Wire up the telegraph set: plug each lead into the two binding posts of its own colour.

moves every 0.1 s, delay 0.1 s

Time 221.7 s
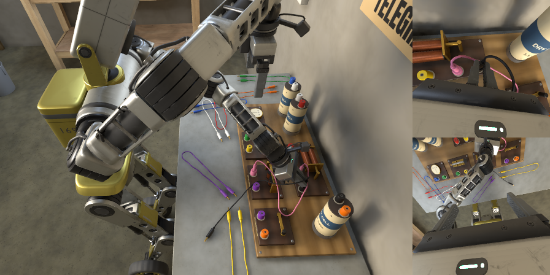C548 R530603387500600500505500400110e489562330 L582696369567572479470500405010e502642436

L500498500500500500513
hold
L499499500
hold
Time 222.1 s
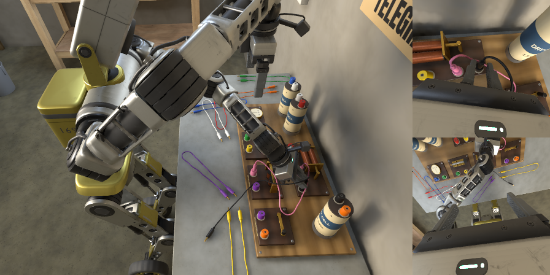C548 R530603387500600500505500400110e489562330 L582695369567572479470500405023e503641436

R499501498500498501500 L499498502e502496504
R497502493500495503500 L496492503e503493510
R494512487499492506500 L491483508498497502500
R491529481499488509500 L485474514494493506500
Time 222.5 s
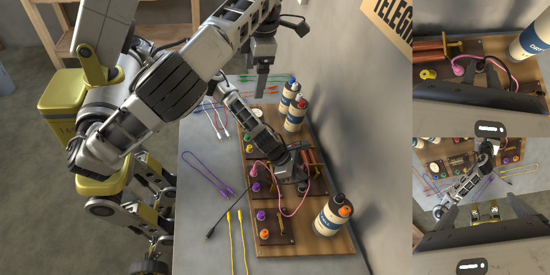C548 R529604385497600500510500400110e490564327 L581693370566572479470500405023e504639441

R489543477498485510500 L481472523489488510500
R488551474497484510500e510519476 L480475529485482514500
R488554473497484510460e510520478 L481479534483479517500
R488555472496485510460e510522481 L482482537482478517500
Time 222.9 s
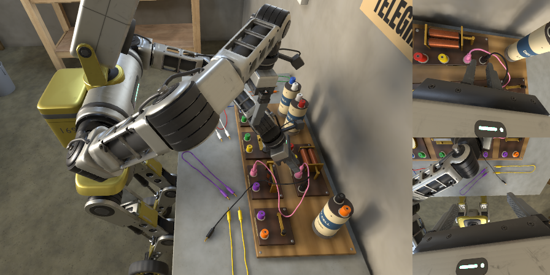C548 R524624375483598494532500405108e494572317 L573681380559578479493479403023e505637457

R488555472496485510460e510524484 L483485538482478517500
R487555472495485509460e510524487 L483486539481478518500
R488555472495486508471e510523490 L482486540481478518500
R488554473495486508500e511524493 L481485541482479517500
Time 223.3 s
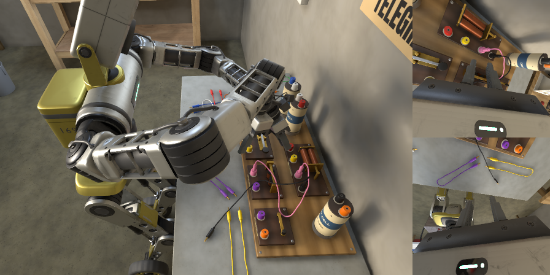C548 R519648362472594482552500415024e499583311 L565674397546585473532456416023e500639473

R488554473494485508500e513532493 L481485542482479517500
R488555472493485508500e513536495 L482485543482478518500
R488554472493485507500e511536497 L481485543482478518500
R489552474493486506500e510538498 L481485542482478517500e474500537
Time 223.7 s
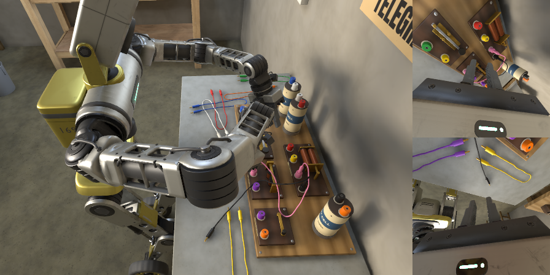C548 R514672350466588467570500429024e504597308 L557667415534586462567449445023e491641490

R490548478494488505500e508534501 L481485542482478517500
R491542483495491503500e506527503 L482485542481479518500
R493533488497495502500e502525497 L482484541481479517500
R495525491499498501500e499524493 L482484540482479517500
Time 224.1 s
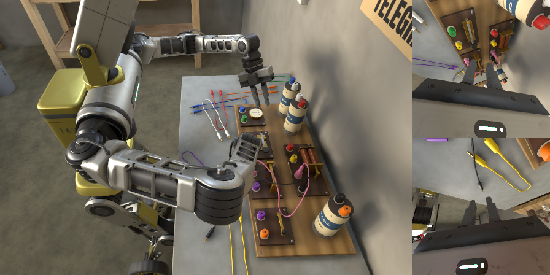C548 R509692341466582454581500441024e507611308 L549660433527581448590460485023e478640504

R497517494e499514496 L483485537483479517500
R499507498e500504499 L485487535483480516500
L487489531484482514500
L489491525487485512500
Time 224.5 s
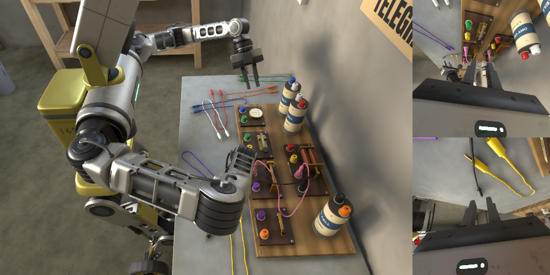C548 R508698339466582453581500442024e506614307 L541653449527572436596484522023e463636514

R500501500 L491493519491489510500
L494494515494493506500
L496496510497496503500
hold
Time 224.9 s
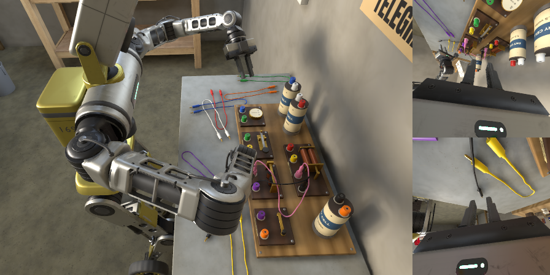C548 R508698339466582453581500442024e506614307 L538650457528567432593499538023e456634517

hold
L500500500500500500500
hold
R497504497
R492512492500499500500
